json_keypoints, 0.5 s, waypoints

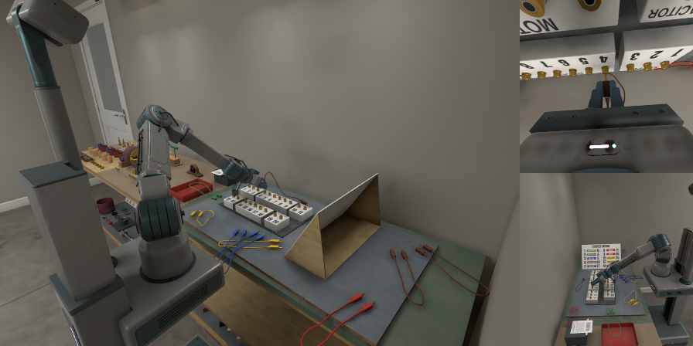R 646 117 95, 78 -7 -62, 9 100 -1, 12. Base. Camera -260 -674 629, 69 62 -36, 65 -75 -4
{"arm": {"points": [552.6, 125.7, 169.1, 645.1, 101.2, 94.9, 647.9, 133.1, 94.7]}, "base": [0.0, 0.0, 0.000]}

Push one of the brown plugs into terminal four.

{"arm": {"points": [552.2, 126.0, 159.0, 645.1, 107.5, 84.8, 646.8, 127.4, 84.6]}}
